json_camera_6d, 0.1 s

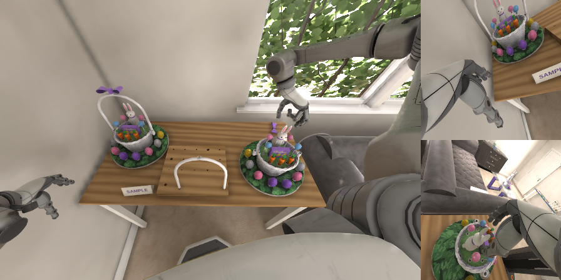R 341 -92 622, 0 66 75, 76 49 -43, 64, tips 12 11 134, 26 91 135, 7 91 136, -10 44 72. L -543 212 524, 0 66 76, 30 72 -63, 104, tips 9 10 133, 25 -112 135, 6 -113 135, -11 -113 131. Base. Head -17 49. Camera 720, 0 -66 -75
{"right": {"position": [0.341, -0.092, 0.622], "rotation": [0.648, -0.570, 0.504, 0.762, 0.487, -0.428], "gripper": 0.064, "thumb": [0.012, 0.011, 0.134], "index": [0.026, 0.091, 0.135], "middle": [0.007, 0.091, 0.136], "ring": [-0.010, 0.044, 0.072]}, "left": {"position": [-0.543, 0.212, 0.524], "rotation": [0.955, -0.221, 0.196, 0.295, 0.722, -0.625], "gripper": 0.104, "thumb": [0.009, 0.010, 0.133], "index": [0.025, -0.112, 0.135], "middle": [0.006, -0.113, 0.135], "ring": [-0.011, -0.113, 0.131]}, "base": [0.000, 0.000, 0.000], "head": [-0.298, 0.851]}

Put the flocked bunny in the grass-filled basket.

{"right": {"position": [0.346, -0.072, 0.628], "rotation": [0.648, -0.576, 0.498, 0.761, 0.506, -0.405], "gripper": 0.064, "thumb": [0.012, 0.010, 0.134], "index": [0.026, 0.091, 0.135], "middle": [0.007, 0.090, 0.136], "ring": [-0.010, 0.044, 0.072]}, "left": {"position": [-0.542, 0.212, 0.524], "rotation": [0.955, -0.221, 0.196, 0.295, 0.722, -0.625], "gripper": 0.104, "thumb": [0.009, 0.010, 0.133], "index": [0.025, -0.112, 0.135], "middle": [0.006, -0.113, 0.135], "ring": [-0.011, -0.113, 0.131]}, "base": [0.000, 0.000, 0.000], "head": [-0.296, 0.851]}
